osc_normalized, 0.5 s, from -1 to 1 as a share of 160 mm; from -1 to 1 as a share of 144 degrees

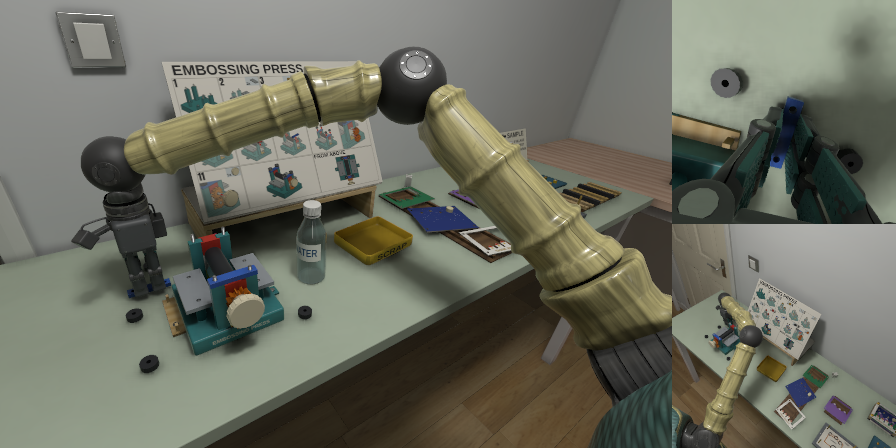R 877 -180 27, 0 0 -100, 78 -63 0, 15. Base. Camera 395 201 458, 25 -83 -49, -95 -31 5

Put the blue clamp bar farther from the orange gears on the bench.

[0.001, 0.001, -0.032, 0.000, 0.000, 0.000, 0.85, 0.000, 0.000, 0.000]
